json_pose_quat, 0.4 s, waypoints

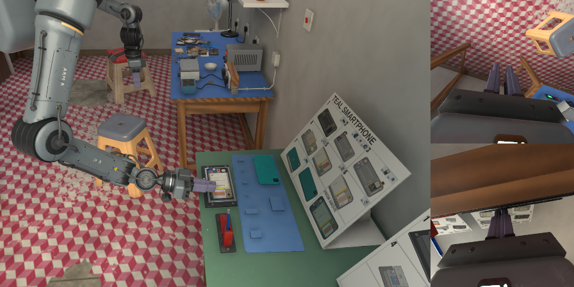R 208 -500 30, 63 -74 -22, 76 65 0, 2. L 455 70 137, -1 0 -100, 62 79 -1, 15. Base. Camera -405 -906 721, 68 44 -58, 56 -83 3
{"right": {"position": [0.208, -0.500, 0.030], "rotation": [0.567, 0.329, 0.708, -0.262], "gripper": 0.002}, "left": {"position": [0.455, 0.070, 0.137], "rotation": [0.003, -0.326, -0.945, 0.002], "gripper": 0.015}, "base": [0.000, 0.000, 0.000]}

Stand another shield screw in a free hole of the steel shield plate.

{"right": {"position": [0.207, -0.498, 0.032], "rotation": [0.565, 0.330, 0.709, -0.261], "gripper": 0.006}, "left": {"position": [0.455, 0.070, 0.136], "rotation": [0.004, -0.327, -0.945, 0.002]}, "base": [0.000, 0.000, 0.001]}
